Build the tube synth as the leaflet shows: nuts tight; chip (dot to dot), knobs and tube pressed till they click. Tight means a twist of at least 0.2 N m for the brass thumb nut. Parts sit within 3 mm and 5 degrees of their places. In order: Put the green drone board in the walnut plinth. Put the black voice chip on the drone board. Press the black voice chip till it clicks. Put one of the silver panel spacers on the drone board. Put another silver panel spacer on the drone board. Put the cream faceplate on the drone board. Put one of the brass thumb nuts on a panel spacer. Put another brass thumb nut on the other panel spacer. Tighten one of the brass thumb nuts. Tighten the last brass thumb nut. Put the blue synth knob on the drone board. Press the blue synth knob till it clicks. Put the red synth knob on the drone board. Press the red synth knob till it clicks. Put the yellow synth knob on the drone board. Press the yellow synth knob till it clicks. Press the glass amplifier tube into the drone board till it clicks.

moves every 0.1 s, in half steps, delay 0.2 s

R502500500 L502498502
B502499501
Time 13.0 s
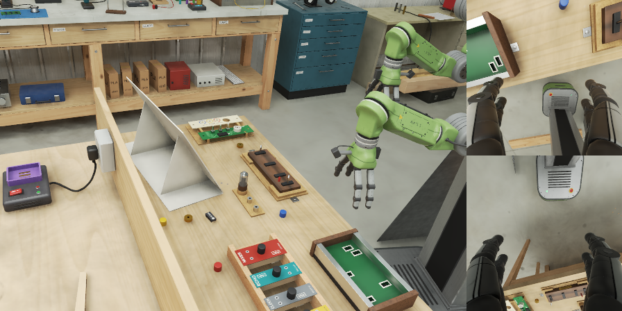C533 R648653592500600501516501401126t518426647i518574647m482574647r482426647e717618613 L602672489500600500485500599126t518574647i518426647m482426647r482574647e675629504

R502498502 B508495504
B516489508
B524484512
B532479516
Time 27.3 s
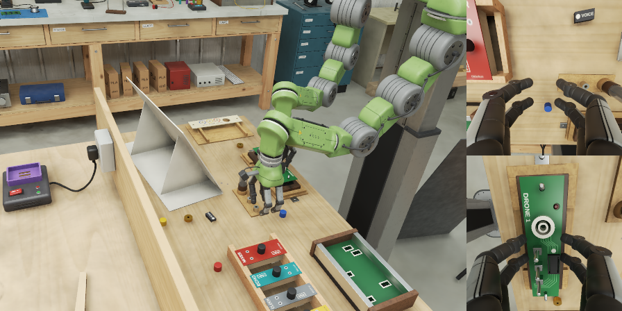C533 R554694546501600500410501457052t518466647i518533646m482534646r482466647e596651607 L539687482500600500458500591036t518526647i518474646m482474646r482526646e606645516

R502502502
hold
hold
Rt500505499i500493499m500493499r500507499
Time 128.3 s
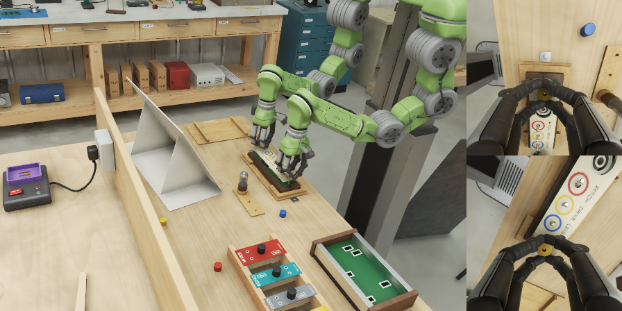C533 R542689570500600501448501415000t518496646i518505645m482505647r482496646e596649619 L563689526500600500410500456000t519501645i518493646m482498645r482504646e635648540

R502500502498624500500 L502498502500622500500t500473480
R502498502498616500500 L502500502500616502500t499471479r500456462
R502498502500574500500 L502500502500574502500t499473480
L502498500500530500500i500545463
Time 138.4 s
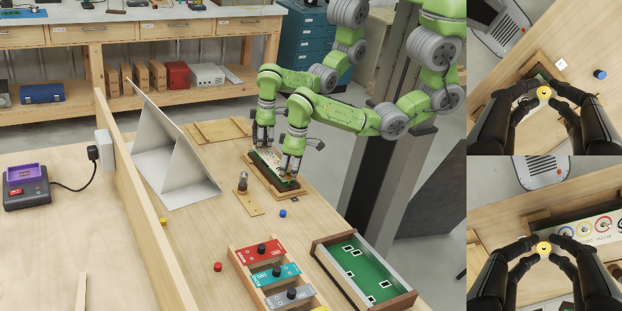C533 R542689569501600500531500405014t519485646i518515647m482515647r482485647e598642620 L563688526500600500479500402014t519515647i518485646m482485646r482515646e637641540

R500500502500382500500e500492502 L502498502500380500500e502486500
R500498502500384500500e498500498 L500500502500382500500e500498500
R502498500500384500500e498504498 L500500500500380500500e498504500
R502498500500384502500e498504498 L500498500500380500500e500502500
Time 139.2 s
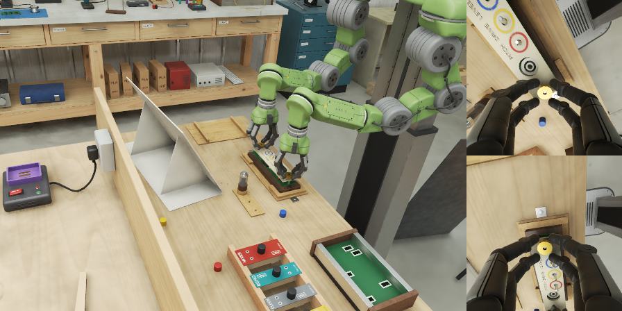C533 R542689569500600500591500541014t519485646i518515647m482515647r482485647e598639621 L563688526500600500600500495014t519515647i518485646m482485646r482515646e638637540

R500500502498430500500 L500500500498380500500
L500500500498382500500e500498500
R502500502 L502500502500380500500e500502500
L502500502500380502500e500504500
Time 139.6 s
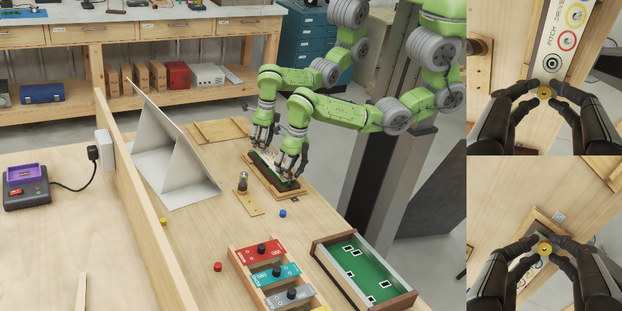C533 R542689569500600500541500591014t519485646i518515647m482515647r482485647e598637621 L563688526500600500569500572014t519515647i518485646m482485646r482515646e638637540

L502500502500380502500e502498500
L502504502500390500500e500502500
R502498500 L502502500500428500500
hold
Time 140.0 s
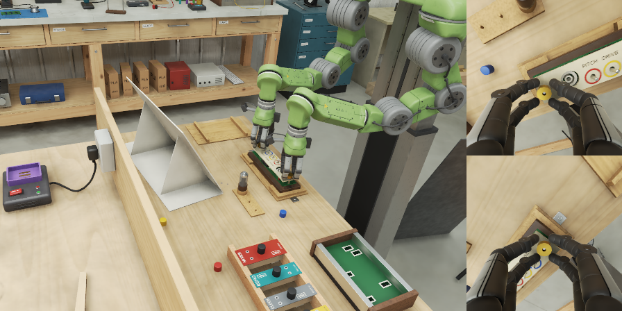C533 R542689570500600500540500592014t519485646i518515647m482515647r482485647e599638621 L563689526500600500490500599014t519515647i518485646m482485646r482515646e638637540

hold
L502498502
Rt500502500i500497500m500497500r500504500 Lt500497500i500502500m500502500r500498500
Rt500504500i500495500m500495500r500506500 Lt500495500i500504500m500504500r500495500
Rt500504500i500495500m500495500
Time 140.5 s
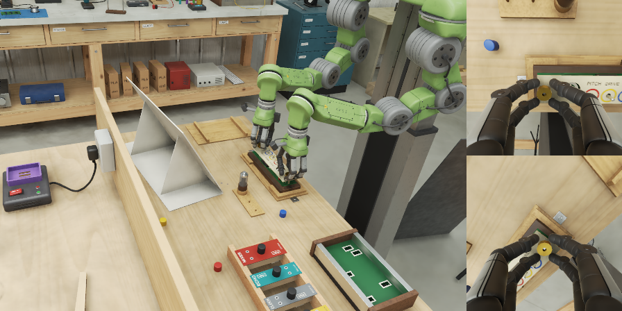C533 R542689569500600500540500592014t519485646i518515647m482515647r482485647e599638621 L563689525500600500459500591014t519515647i518485646m482485646r482515646e638637540

Rt500504501i500495500m500495500r500506500 Lt500495500i500504500m500504500r500495500
Rt500504501i500495500m500495500r500506500 Lt500495500i500504500m500504500r500495500
Rt500505500i500495500m500495500 Lt500495500i500504500m500504500r500495500
Rt500502499i500498499m500498499r500502499 Lt500496500i500504500m500504500r500495500
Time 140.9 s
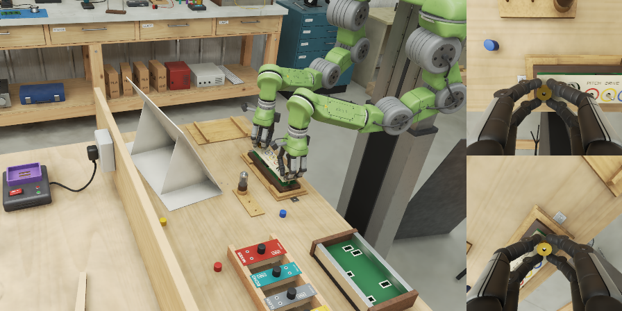C533 R542689569500600500540500592005t519489647i518510647m482510647r482491647e599638621 L563689526500600500459500591005t519510647i518489646m482489646r482511647e638637540

Rt500510495i500486493m500486493r500515492 Li500504500m500504500r500496500
Rt500521488i500471482m500470482r500531481 Li500501499m500501499r500498499
Rt500525485i500466477m500466477r500535476 Lt500486493i500519491m500518491r500481490
Rt500523486i500467478 Lt500479488i500529483m500529483r500471482
Rt500527482i500461471m500461471r500540469 Lt500483491i500523488m500523488r500477487
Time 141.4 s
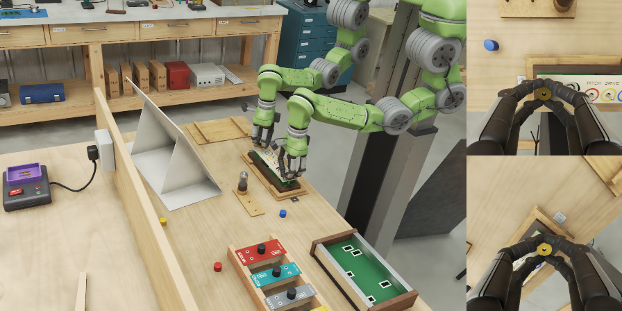C533 R542689569500600500540500592000t519495646i518505646m482505646r482495646e599638621 L563689526500600500459500591000t519506647i518492647m482492646r482506647e638637540

R500498502500506500500t500528481i500461470m500461470r500541468 L502498500500508500500t500480488i500527484m500527484r500473483
R500498502500546500500m500463471 L502498502500548500500t500477486i500531480m500531480r500469479
R500498500500592500500i500462470 L500498502500592500500t500475485i500533478m500533478r500467477
R500498500500616500500t499528481i500460468m500461469r500541466 L500498500500616500500t499476484i500533477m500533477r500467476
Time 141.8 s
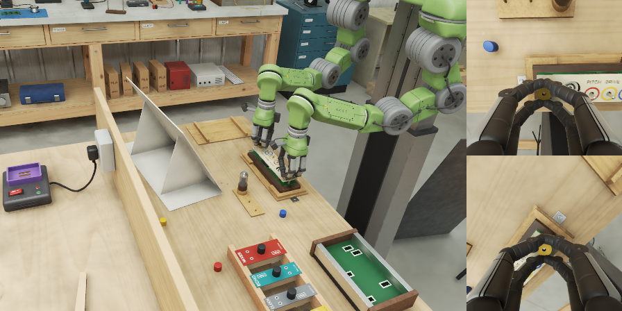C533 R542689570500600500544500590000t519497645i518503645m482503645r482497646e599638621 L563689526500600500465500594000t519504646i518494646m482496645r482502645e638637540

R500500500502618500500t499529479i500458465m500460467r500543463 L500500500500620500500t499474482i500536473m500536473r500463472
R502500502502618500500 L500500502500622500500t499470478i500540468m500540468r500460467
R502498500500620500500i500459465 L502498502500622500500t499470477i500540466m500541466r500458464
R500498500500620500500 L500498500500622500500m500540467
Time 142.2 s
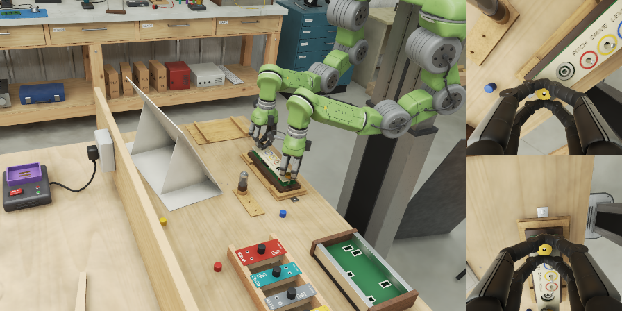C533 R542689569500600500595500530000t519498645i518503645m482503644r482496646e598642621 L563689526500600500544500590000t519502646i518496645m482496645r482503645e637640540

R500500502500620500500r500544462 L500500500500620500500i500541466
R502500500500620500500 L502498502500620500500i500540467
R502498500500620500500 L502498502500622500500t500469477
R502498500500618498500r500545461 L500500502500622500500
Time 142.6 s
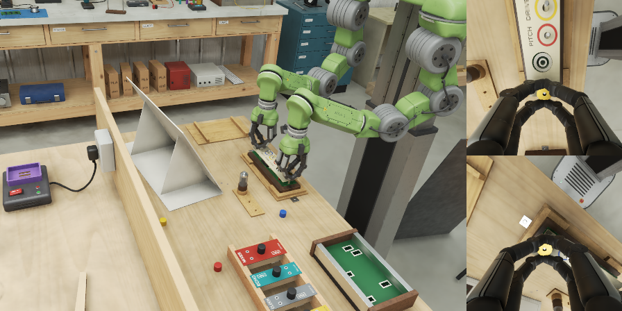C533 R542689570500600500584500446000t519498644i518504646m482503644r482495647e597646620 L563689526500600500597500524000t518503646i518497644m482496644r482503646e637643540

R500500500500618498500e495504497 L500500500500622500500
R500500502500620500500 L502498502500622500500
R502498502500620500500e500500500 L502498502500622500500e496508499
R502498500500618500500e500494500 L500500500500620500500i500540467
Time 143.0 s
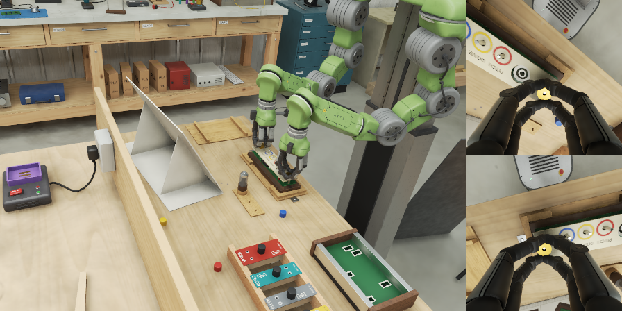C533 R542689569500600500514500401000t519498644i518505646m482503644r482495647e597650619 L563689526500600500580500440000t519504646i518496644m482497644r482504646e636647540

R500500500500620500500i500456463e500496500 L500500500500622500500r500457463e498500500
R502500502500620500500e498500498 L502500502500622500500e500496500
R502498502500620500500i500456463 L502498500498622500500r500456462e500490500
R502500500500620500500e498510498 L502500500498622500500e500494500
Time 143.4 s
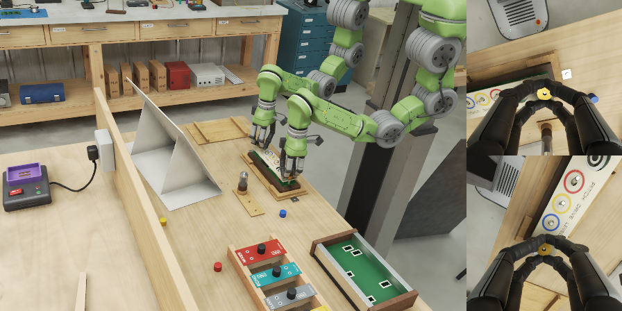C533 R542689569500600500434500425000t519497645i518506646m482503644r482495647e597649619 L563689526500600500505500400000t519504646i518496645m482497644r482505647e635649540

R500500500500612500500 L502498500500622500500
R502498502500570500500 L500498500500620500500e496504499
R502498502500528500500 L500500500500620500500e498500500
L500500502500622500500
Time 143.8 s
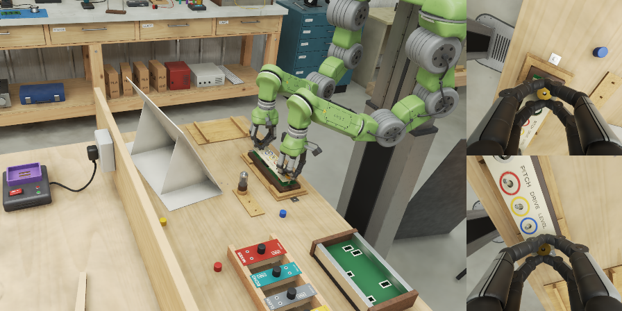C533 R542690570500600501400500495000t519497645i518506646m482503644r482495647e596651619 L563689526500600500426500432000t519504646i518495645m482497644r482505647e636648540

Rt500526482 L502500502500622500500e500504500
L502498502500622502500m500539468
L502498502500614502500
Ri500456462 L502498500500572500500
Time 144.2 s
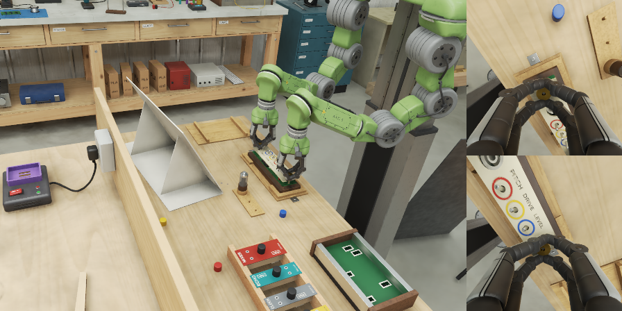C533 R542689570500600501400500501000t519500643i518505647m482503644r482495647e596651619 L563689526500600500400500502000t519504646i518495645m482497644r482505647e635649540

L502498500498528500500i500539468
Rt499524484i500457465m500462470r500543464 Lt499473482i500535475m500534475r500460469
Rt499518489i500463474m500468479r500537474 L500498502500500500500t499471479i500537472m500536472r500458466
Rt499517490i500464475m500470480r500535475 Lt499469477i500539469m500538469r500456463
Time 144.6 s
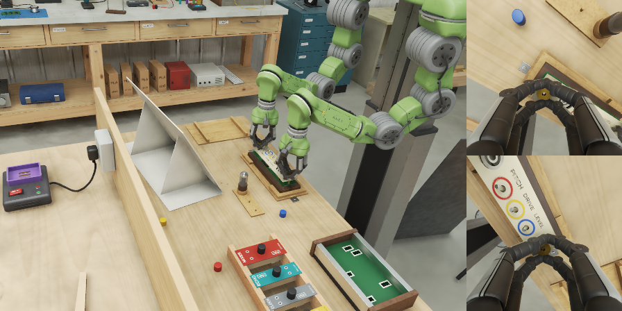C533 R542689570500600501400500500000t519500643i518507647m482503644r482495647e596651619 L563689526500600500416500554000t519503646i518497644m482497644r482505647e635650540

R502500500 Lm500539469
Ri500465475m500470480r500535475
Rt499509495i500476484m500481488r500524484 Lt499478485i500528481m500528481r500467476
Rt499491501i500498495m500503498r500501495 Lt499501496i500502497m500502497r500495494
Rt499478503i500515499m500519502r500483499 Lt499517500i500482502m500481502r500516499
Rt500478503i500517500m500520502r500482500 Lt499518501i500479503m500479503r500518500
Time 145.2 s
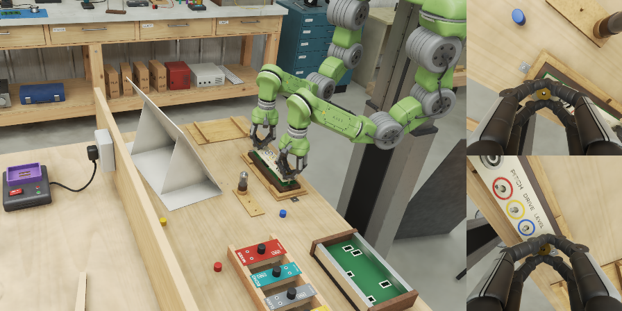C533 R542689570500600501400500500000t519499643i518508648m482503645r482494647e596651619 L563689526500600500415500553000t519505647i518497644m482497644r482506647e635650540

Rt500483503r500483502 Li500480503m500481503
Rt500494501 L504500499
Rr500497500 Li500496500
R502496502500492500500 L502498502500492500500
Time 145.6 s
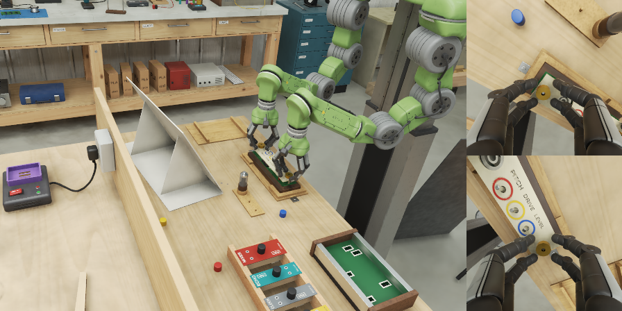C533 R542690569500600501400500500025t518479646i518519646m482519646r482481646e596651619 L563689526500600500416500553023t518521647i518482646m482482646r482518646e635650540

R502486502500456500500 L502486502500456500500
R502476502500416500500 L500474502500416500500
R499478504498394500500 L501478506500394500500
R495490507498390500500 L500492510500390500500
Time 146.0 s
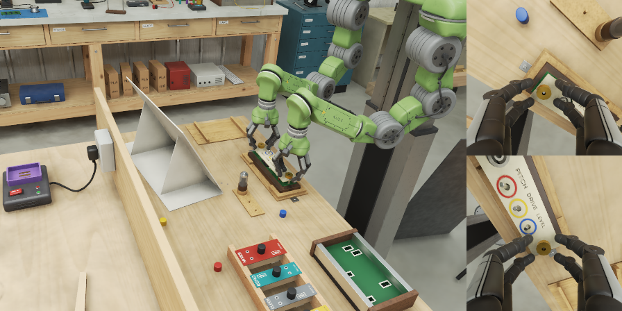C533 R542689570500600501401500488033t518475647i518525647m482524646r482476647e596650619 L563688526500600500410500543033t518524647i518475646m482475647r482524647e635649540

R493498505500392500500 L496498509500392500500
R490498502500392500500 L491498508500390500500
R489500498500390500500 L491500504500390500500
R489500494500390502500 L490500500500390500500
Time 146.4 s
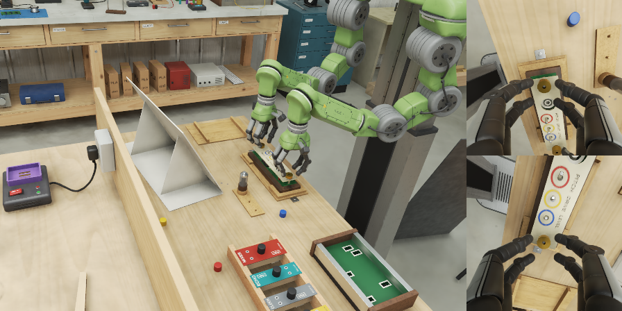C533 R541686570500600500437500422033t518475647i518525647m482524646r482476646e596646619 L562686527500600500405500467033t518524647i518475646m482475647r482524647e635643540

R492500489500390502500 L489500496500390500500
R495502487500390500500 L488502492498390500500
R501502486500390500500 L493504487498392500500
R506504487498398500500 L497504486500398502500
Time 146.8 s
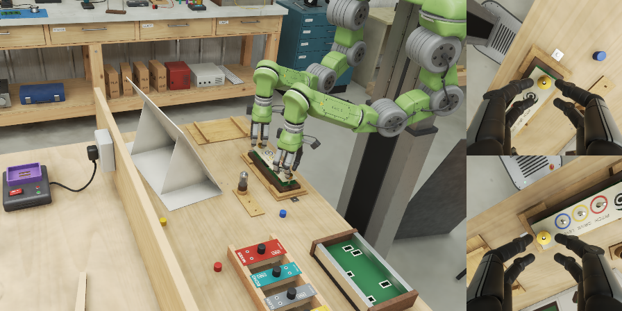C533 R539686569500600501512501401033t518475647i518525647m482524646r482476646e595642618 L560686527500600500458501409033t518524647i518475646m482475647r482524647e634638540

R507510493498436500500 L502510491500434502500
R506516497500476500500 L504516497
Re505486503
Re505482503 L500502500
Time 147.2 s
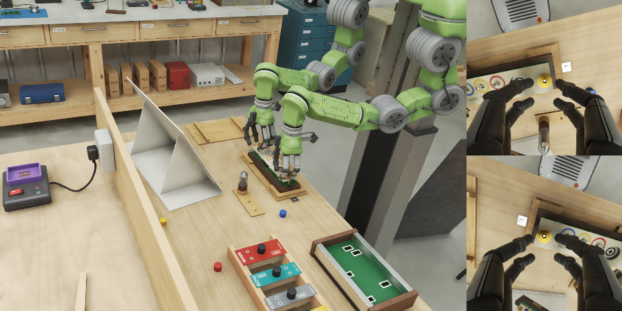C533 R539687566500600500569500428033t518475647i518525647m482524646r482476646e595639618 L559687525500600500521500402033t518524647i518475646m482475647r482524647e634635539

R500500502
L502500502500500500500
hold
Rt500504499i500497499m500498500r500503500 Lt500496499i500502500m500503500r500497500
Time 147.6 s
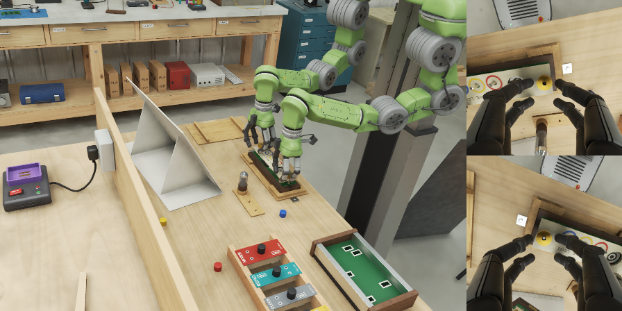C533 R539689566500600501572500431033t518475647i518525647m482524646r482476646e595638618 L559689524500600500525500403033t518524647i518475646m482475647r482524647e634636539

Rt500506499i500494499m500496500r500505500 Lt500494499i500504500m500505500r500495500
Rt500506500i500495500 Lr500495500
Rt500505500i500496500m500496500r500505500 Lt500495500i500504500m500505500r500495500
Rt500504500i500496500m500496500r500505500 Lt500501500i500504500m500505500r500495500
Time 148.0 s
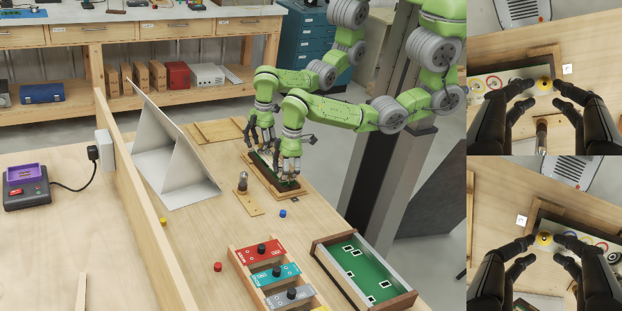C533 R539689566500600501572500431026t518479646i518521646m482522646r482479646e595638618 L559689524500600500525500403027t518520646i518477646m482478647r482521647e634636539

Rt500501500i500495500m500496500r500505500 Li500504500m500505500r500495500
Ri500501500m500496500r500505500 L500498502i500499500m500505500r500495500
Ri500501500m500496500r500505500 Li500499500m500505500r500495500
Rt500500499m500496500r500505500 Lm500505500r500495500
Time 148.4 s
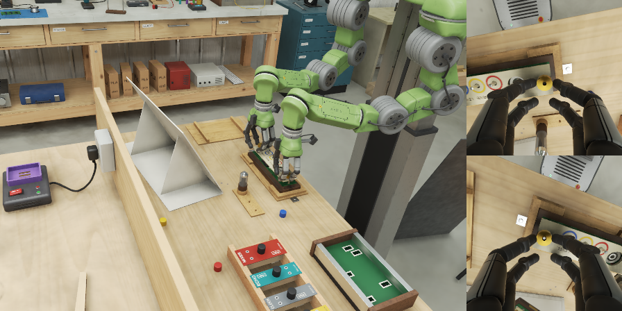C533 R539689566500600501572500431021t518482647i518519647m482518646r482483647e595638618 L559689524500600500525500403024t518520647i518480647m482483647r482516647e634636539

Rm500496500r500505500 Lm500505500r500495500
Rm500496500r500505500 Lm500505500r500495500
Rm500496500r500505500 Lm500505500r500495500
Rt500499500m500496500r500505500 Lm500505500r500495500
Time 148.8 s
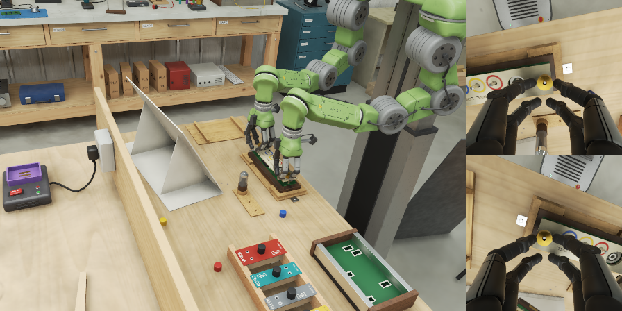C533 R539689566500600501572500431023t518481646i518520647m482513646r482490647e595638618 L559689524500600500525500403025t518521647i518479647m482489647r482510647e634636539

Rm500496500r500504500 Lt500494498i500509497m500508496r500491496
Rm500496500 Lt500480492i500528488m500526484r500474484
Rm500495500 Lt500500501i500500501m500503500r500498500
Ri500498499m500499499r500502499 Lt500488496i500517494m500518491r500481491
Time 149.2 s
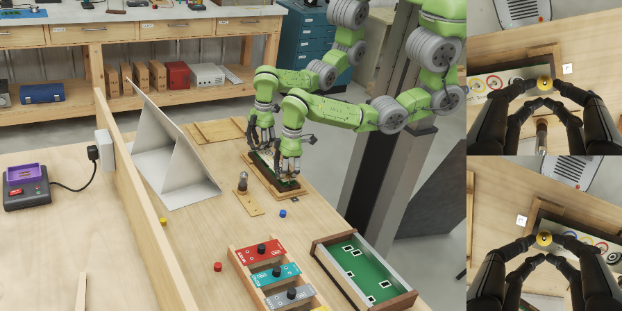C533 R539689566500600501572500431024t518480646i518520647m482509647r482494647e595638618 L559689525500600500525500403022t518519646i518481646m482494646r482506646e634636539

Rt500513495i500479492m500481490r500521489 Lt500476488i500534482m500534477r500466477
Rt500501501i500497500m500497500r500502500 Lt500466480i500545469m500544463r500456462
Rt500501500i500497499m500497499r500504498
Rt500514495i500479491m500478488r500522487 Li500545469m500544463r500456462
Rt500527485i500462477m500462472r500538471 Li500544470r500456463
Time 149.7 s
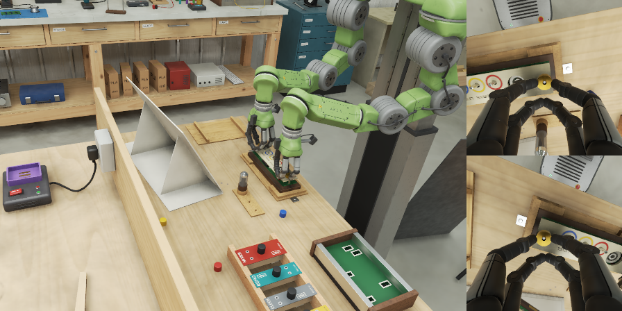C533 R539689566500600501572500431021t518482646i518518646m482508647r482495647e595638618 L558689524500600500525500403018t518517645i518483646m482495646r482504646e634636539

R502498502498506502500t500532481i500455469m500456464r500544462 L505498503500506500500t501469482
R499498506498538502500m500457465e501500504 L503498507500538500500
R496498511498572500500t500531482i500455470m500457465 L505500513500572498500
R497498515500592500500 L507500515500592498500
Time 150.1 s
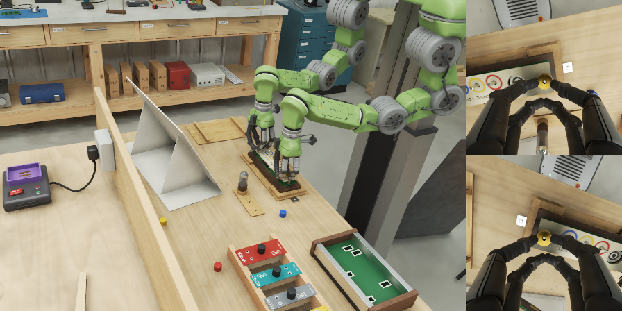C533 R539689566500600500571500430017t518484645i518517645m482506646r482497646e595639618 L558689524500600500523500403016t517516645i518484645m482495646r482504646e634636539

R499498514500596500500 L509500515500596500500
R501498514500596500500 L512500512500596500500
R501498514500588500500 L514500510500596500500
R501498508500558500500 L516500507500598498500
